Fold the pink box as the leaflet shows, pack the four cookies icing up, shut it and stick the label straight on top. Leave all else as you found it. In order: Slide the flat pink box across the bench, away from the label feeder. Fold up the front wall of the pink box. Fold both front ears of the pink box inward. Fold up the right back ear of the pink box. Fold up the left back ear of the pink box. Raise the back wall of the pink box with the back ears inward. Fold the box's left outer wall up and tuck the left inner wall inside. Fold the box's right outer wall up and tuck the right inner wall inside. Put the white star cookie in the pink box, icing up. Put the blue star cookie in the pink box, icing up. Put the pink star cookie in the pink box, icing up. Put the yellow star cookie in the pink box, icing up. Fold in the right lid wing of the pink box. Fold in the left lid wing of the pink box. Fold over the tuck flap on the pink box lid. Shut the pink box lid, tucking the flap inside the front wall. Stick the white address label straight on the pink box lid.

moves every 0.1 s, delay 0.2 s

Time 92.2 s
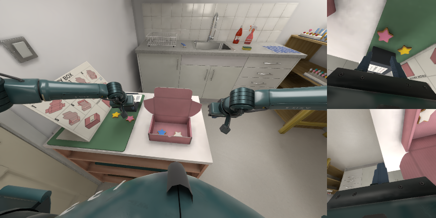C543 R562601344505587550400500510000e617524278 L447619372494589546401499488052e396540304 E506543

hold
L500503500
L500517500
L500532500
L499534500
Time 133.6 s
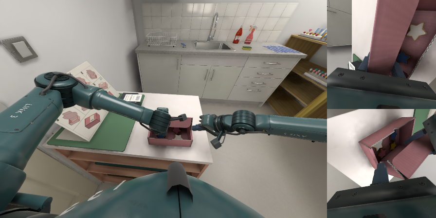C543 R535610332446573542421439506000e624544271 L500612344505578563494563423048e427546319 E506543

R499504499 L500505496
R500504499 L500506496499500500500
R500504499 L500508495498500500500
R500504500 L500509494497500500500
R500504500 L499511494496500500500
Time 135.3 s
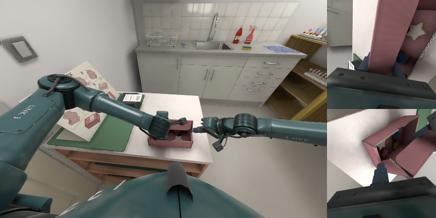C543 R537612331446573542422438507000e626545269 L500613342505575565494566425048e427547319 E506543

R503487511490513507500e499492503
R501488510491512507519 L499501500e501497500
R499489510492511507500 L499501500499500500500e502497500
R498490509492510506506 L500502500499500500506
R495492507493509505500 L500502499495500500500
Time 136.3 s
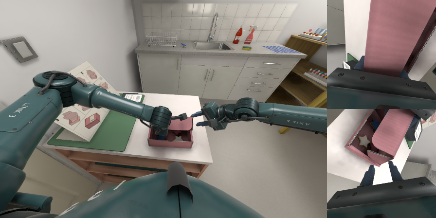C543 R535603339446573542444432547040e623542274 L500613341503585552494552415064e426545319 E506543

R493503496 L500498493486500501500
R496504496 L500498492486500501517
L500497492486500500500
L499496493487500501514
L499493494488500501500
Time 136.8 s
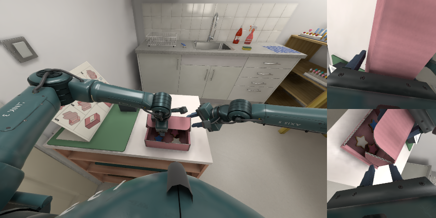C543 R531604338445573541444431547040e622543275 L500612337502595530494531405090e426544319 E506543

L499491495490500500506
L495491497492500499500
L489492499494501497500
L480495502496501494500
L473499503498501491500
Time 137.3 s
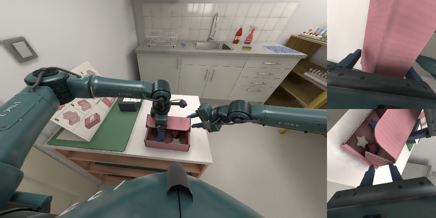C543 R531604338445573541444432547040e622543275 L499608334502599510494510401110e424543318 E506543

L468501504499501489500
L467502505499501489500
L472504509499500490500
L479506514499500492500
L489509520500500495500
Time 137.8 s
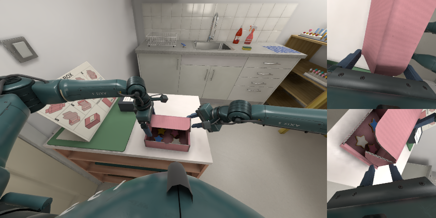C543 R531604338445573541444432547040e622543275 L483607337520598506493507400110e401546307 E506543

L498512525500500498500
L503514528e513503509
L504513527
L503508517
L502503506
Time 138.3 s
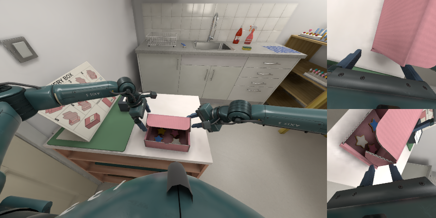C543 R531604338445573541444432547040e622543275 L480612347526596505493507400110e401549307 E506543

hold
hold
hold
hold
R503499502499500499500 L491495496499501500500
R505497504499499498504 L483490491497501501496
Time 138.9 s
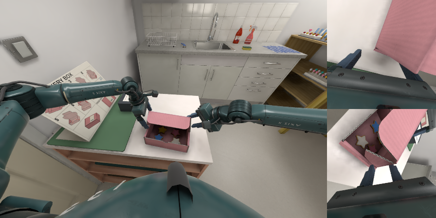C543 R531604338445573541444432547040e622543275 L481614352526596505494507400110e404549309 E506543

R504496504497498496500 L484487484494502503500
R502497503494496494506 L490487478491503504492
R499497502492494491500 L495486474488504505500
R496497501491493489505 L498486473487503506490
R495496501490493488500 L502488477489499506500
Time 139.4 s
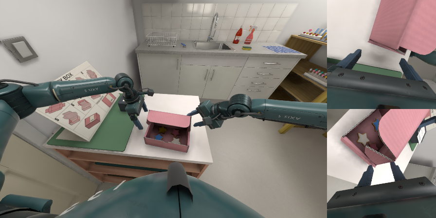C543 R533603340449579534437439549050e619539279 L474609344522597494490496401109e400546307 E506543

R496496501489493488506e478485522 L506491484491495505500
R496496501489493488500 L509495490494490504500
R496497501490493488505 L511498495496487503500
R496496500490493488500 L512499497497485503500
R496496500490493489505 L512499498498486503500
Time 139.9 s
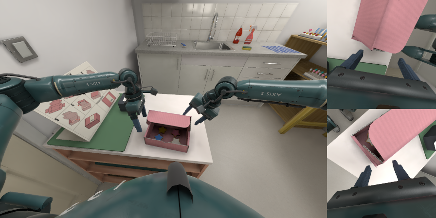C543 R531601340464592514421462549061e610533288 L476604335515597480497480402100e403544309 E506543

R495496500492494490500 L507499499499491502500
R494497500494495492505
R492499499496497495500 L500500500
R491501499498499498504
R490503498499500499500
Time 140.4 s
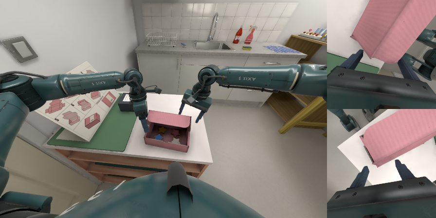C543 R528599340483598495410487542076e596530298 L481603334515597479517477404100e406544311 E506543

R490503498
R493502499
hold
hold
hold
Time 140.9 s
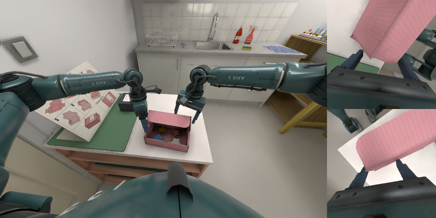C543 R524600339485599493410489542080e593530300 L481603334515597479516477404100e406544311 E506543

R498500500499500501500 L502499500
R496500500497500501500 L505499500
R496500500 L506499501
R496501501498499500500 L506499500
R496501500 L505499500
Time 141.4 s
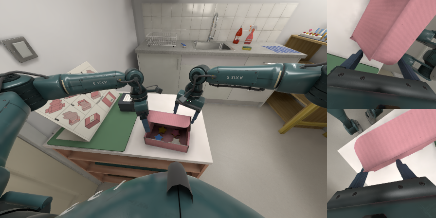C543 R523600339484598491410489543080e592530300 L482603334515597479516477404100e407544311 E506543

R496500500 L505500500
R496500500 L505500500
R496500500 L504500499
L503500499
R498500500
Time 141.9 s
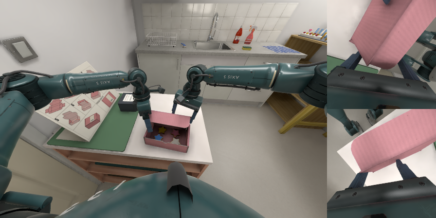C543 R521600340484598490410490542081e590531301 L484603334514597479517477404100e409544313 E506543

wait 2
R498501500501500500500
R499501501503499500500 L502501499500500499500
R499502501505498500500 L503502498
R500503502506498499500 L503503498501499499500
R501503503507498499500 L504504498502498499500
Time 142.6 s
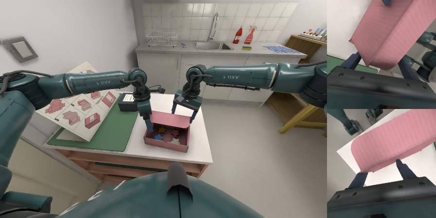C543 R521601340484598491410489542081e590531301 L485603334515597480518477404100e409544313 E506543

R501504504508497499500 L505505499503498499500
R501504504509496499500e503492497 L505506498504498499500
R501504505510496499500e503492497 L506507499504498498500
R501505504511496499500e504495497 L505507499504498498500
R501505503511496499500e505498497 L505507498504498499500e499499500
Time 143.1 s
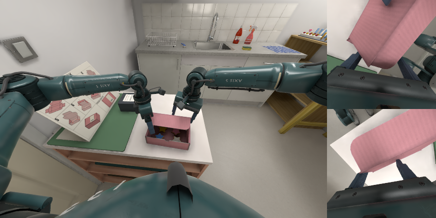C543 R522602341487599505407486535081e592528300 L486605333516598486523482404100e408545312 E506543

R501505502510497499500 L505508497504498499500e500498500
R500505500511497499500 L504509498505499499500e498501499
R499506499512498499500 L503509497505500499500
R499506498511498499500 L502509496504500499500
R499504498 L502506497503501499500
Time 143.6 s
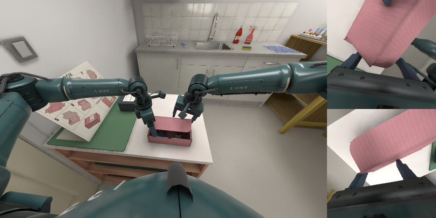C543 R523604342489596524406482528081e594526298 L488609332518598495527490404100e407544312 E506543

R499502499502499500500
hold
hold
R498501499501499500500 L501501501500501500493
R498502499502500500500 L501502502500501500486
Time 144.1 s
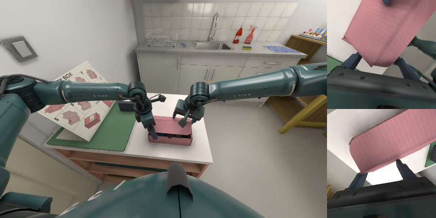C543 R524605342490594532405481525081e594525298 L488611331519598499527494404100e407545311 E506543

R498502499502500500500 L501503503
R498502499503499500500 L501503502501501499490
R498502499503499500500 L501503503
R498503498502500500500 L501502503501502499490
R498503498502499500500 L500502504
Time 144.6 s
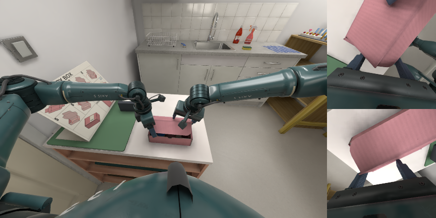C543 R524606341490593536405480525081e594525298 L487612333519598500528495404077e406545311 E506543

R498505497 L500501504501501499492
R498505497501498500500 L500502505
R499506496502498499500 L500501505501501500492
R499506496502498499500 L500501505
R499506496502498499500 L501501504502500499500
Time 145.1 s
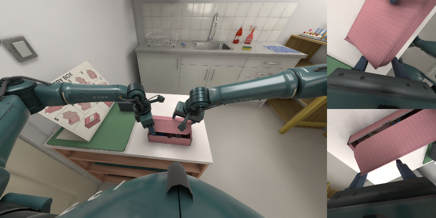C543 R523606341490591540405479525081e595526298 L487613334519598501527496404061e406546311 E506543

R499507496503498499500 L501502504503500499500
R499508495504498498500 L501502502503500499500
R499509495506498498500 L501503501503500499500
R499510494507498498500 L501504500504500499500
R499511494506497498500 L501504500504500499500
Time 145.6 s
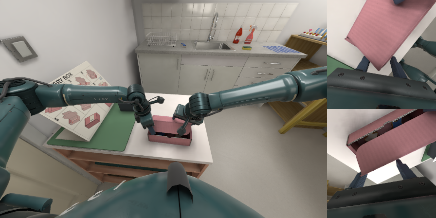C543 R523607341491588547406478524081e595527298 L486615335519598504526499404053e406547311 E506543

R499511495505497498500e494505504 L501504500504500499500
R499508496503498498500
R499506497 L501499501
hold
hold
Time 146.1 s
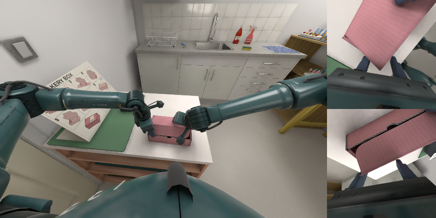C543 R523610340492582557405476521081e594530299 L486619334520598509527504404053e405548310 E506543

L501497502501500499495
L501497504501500500491
L501497504500500500500
L501497503499501500500
L501497502498501500500
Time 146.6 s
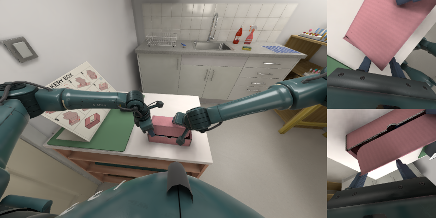C543 R523610339492582557405476520081e594530299 L486619335520598509527504404044e405548310 E506543

L501497502496500500496
L501496502495500500500
L501496501495501500500
L501497501497500500500
L501498502499500500500
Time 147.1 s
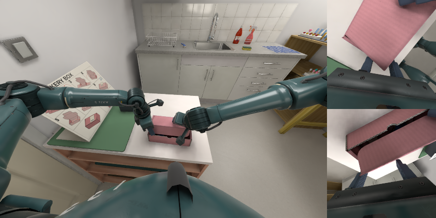C543 R523610339492582557405476521081e593530299 L486618335519598503527498404040e406548310 E506543

hold
hold
R499504497499498498500 L500498501500494500500
R500503498499499497503 L499498500500488500500
R501503498499499497500 L498498499501485500500
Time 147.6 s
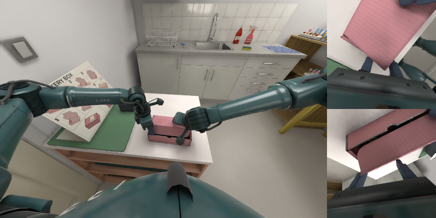C543 R523610339493582557405477521081e593530300 L486618335519598499527494404040e406548311 E506543

R501502499499499496500 L498498499501485499500
R501503499498499496500 L498499499500489499500
R501503499498499495500 L499500499500493500500
R501504499499498495500
R501504498499497495500 L500500500500499500500
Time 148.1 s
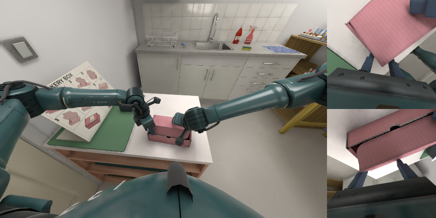C543 R523610339496582556404481521084e591529300 L485617334519598504548494412040e405548310 E506543

R501505498499497495503
R501505499499497495500
hold
R501502499
hold
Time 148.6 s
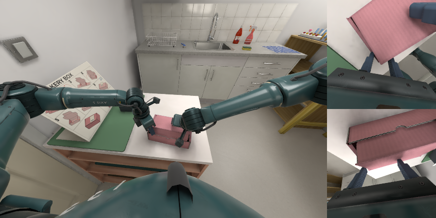C543 R524612339500583556402489517087e588528302 L485618334518598505550495414040e405548310 E506543

hold
hold
hold
L495499497500500500504
R500502500499499499500 L491497494500500500506
R499502499499499495500 L487492495
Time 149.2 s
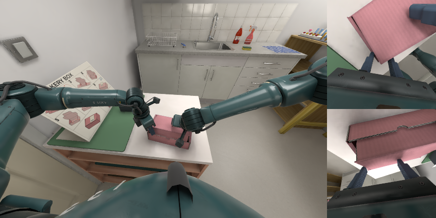C543 R524612338500583555402489517087e588528302 L485617334518598505550495414040e404548310 E506543

R499502499499500492497 L486487497
R498502499498500491500 L484481501
R498502499498500491494 L482476504
R497504498498500492500 L481473508
R496505498498500494490 L481474510
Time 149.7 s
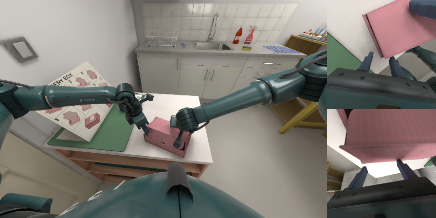C543 R523613338509584554401500517079e583527303 L477611333518598505550495414046e398546306 E506543

R495506499499500497500 L486481509
R496507500 L492490506
R498506500 L497496503
hold
hold
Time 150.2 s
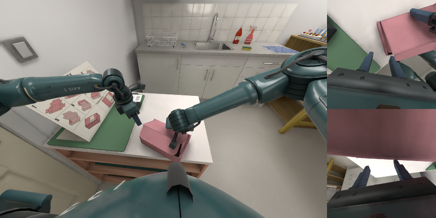C543 R521614338514583553402506517068e576528306 L470600337519598505550495414046e392541301 E506543

hold
hold
hold
hold
hold
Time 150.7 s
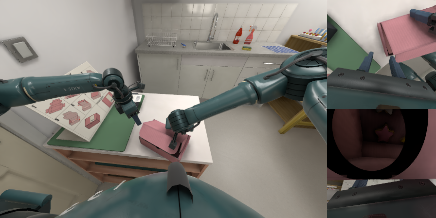C543 R521615338514584553402506517068e576528306 L470600337518598505550495414046e392541301 E506543

L495498502500502500500
L491496503501505500509
L493497503503511500500e495496495
L498499501504517500517e498497498
L501500500504521500500
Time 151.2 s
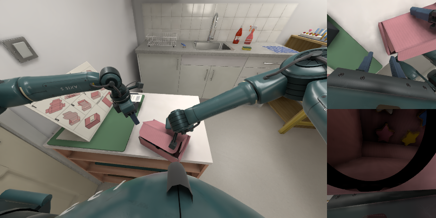C543 R521615338515584553402507517068e576528306 L467599338519598505543496410055e391540300 E506543

L502501499505523500510
L503502499505524500500
L503502499505524500509
L503502499505525500500
L503502499505524500509
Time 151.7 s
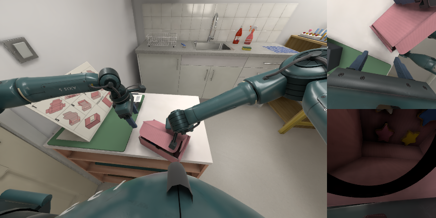C543 R521615338515584553402506517068e576529306 L468600337521598505502505400083e390541300 E506543

L503502499505524500500
L503502499505524500510
L506502497504521500500e501499502
L509503494503518500507e504498504
L515506489502512500500
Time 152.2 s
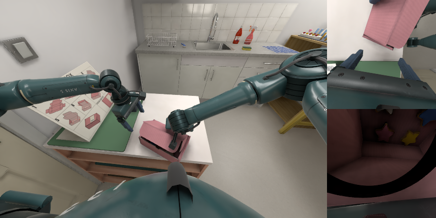C543 R521615338515584553402506517068e576528306 L470601336524597504460513409102e391542300 E506543

L519508486501506500500
L519511486
L518512487
L516513490
L514513492
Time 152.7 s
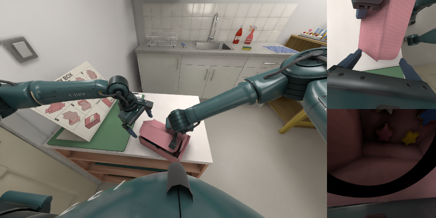C543 R521614338515584553402506517068e576528306 L478605330524597503449515415108e394543303 E506543

L508509495
hold
hold
L500500501
hold
L500502500
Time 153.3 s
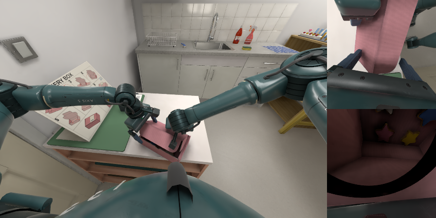C543 R521614338515584553402506517068e576528306 L483609327524597503450515415108e398545306 E506543

L500504500500500500493
L500505500
L500505501501500500487
L501505502503500498500
L501505502504500497482
L501505502507500496500
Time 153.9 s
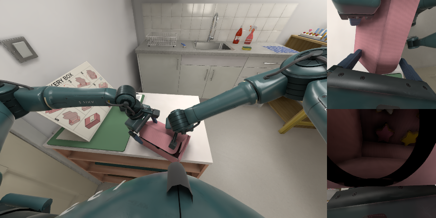C543 R521615338514584553402506517068e576528306 L483611327524597505450517415105e398546306 E506543

R500501501 L501507501508500495490
L501508502509500494500
L500510502509500495490
L502508504510500494500
L501510502508500494490
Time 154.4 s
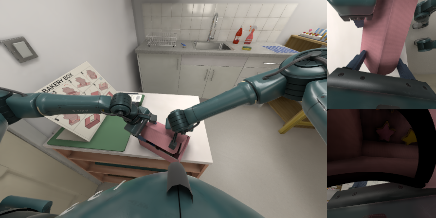C543 R521615338515584553402507517068e576528306 L484612329533592519452534419083e394549302 E506543

L502508503509500494500
L501510501508499495500
L501507502504499497500
L500504501
hold
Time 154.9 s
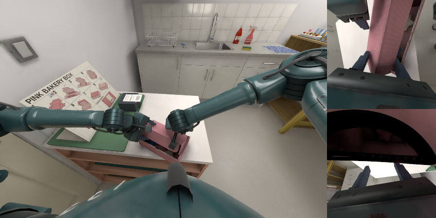C543 R521615338515584553402507517068e576528306 L486614331545580539458558430066e389555296 E506543

L499503500498500501503
Le502496503
hold
L500502501499500501497
hold
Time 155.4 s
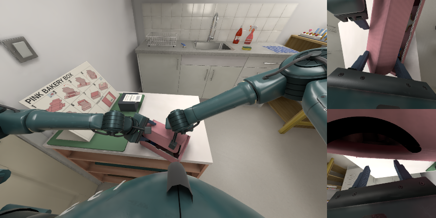C543 R521615338515584553402507517068e576528306 L486615331545580539458558430069e389554296 E506543

hold
L500500500500500500500
hold
hold
hold
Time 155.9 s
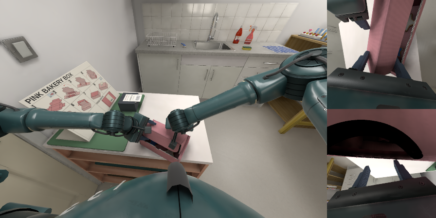C543 R521615338515584553402507517068e576528306 L486614331546580540458558431067e389554296 E506543

hold
R503489497500500500482
R506480493500500501466
R512480483499501502500
R517487474497501503465
R521493465497501504500
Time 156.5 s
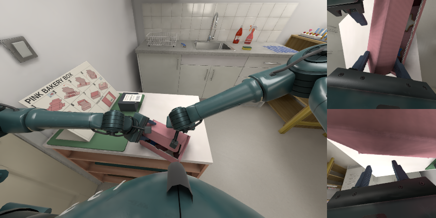C543 R522610336515584553402506517053e579525304 L486614331546580539458558430067e389554296 E506543

R521497460497501504474
R514503457497502504500
R504508457496502504490
R492514458497501503500
R482518459497501503495e472519515
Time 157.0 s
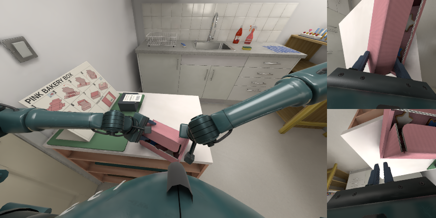C543 R531607318510587548402500519009e592522299 L486614331546580539458558430067e388554296 E506543

R476520460497501503500
R474521464498501503500
R473522473498501502500
R473523485
R474522496499500501500
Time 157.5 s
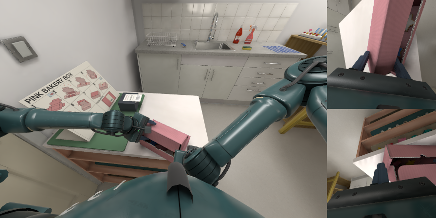C543 R521617295505590543402495521000e574537307 L486614331546580539458558430067e389554296 E506543

R475522504
R479519509
R484515510
R492508507
hold
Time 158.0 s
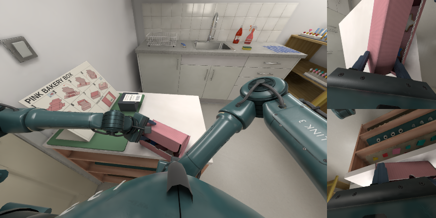C543 R509627294504591542402495522000e564545309 L486614331546580539458558430067e389554296 E506543

hold
hold
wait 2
R500499500
hold
hold
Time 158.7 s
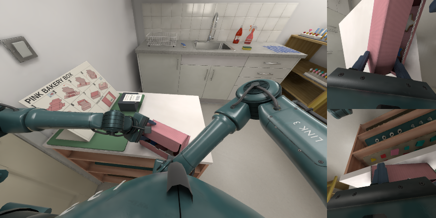C543 R507629296504591542402494521000e562546309 L486614331546580539458558430067e389554296 E506543

hold
R501500501
R503500502500501500500
R504500503
R504500503
R504500504500499500500 L501501502499499500500
R505500506500498500500 L502501504499497500500
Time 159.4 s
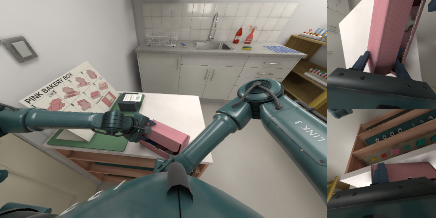C543 R508629297504591542403494522000e563546309 L486614331546580539458558430067e389554296 E506543

R508500509500496500500 L504501507500495500500
R511500513500494500500 L505501508500494500500
R514500517500493500500 L506501510500493500500
R516500520500492500500 L507501512499492500500
R518500522500491500500 L508501513499491500500
